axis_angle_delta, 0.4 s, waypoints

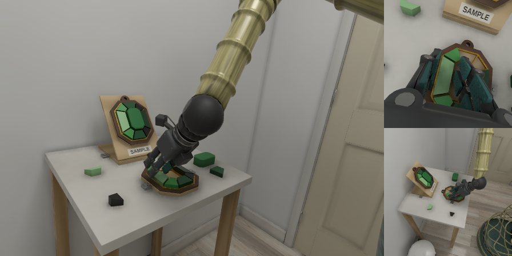R 656 11 55, 65 -1 -76, -1 -100 0, 35. Base. Camera 196 348 325, 69 -68 -26, -68 -73 11

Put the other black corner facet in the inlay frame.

position: -0.7 5.6 2.1; rotation: -0.73 0.68 0.05 0.1; gripper: 4.3
base: 0.0 0.0 0.0
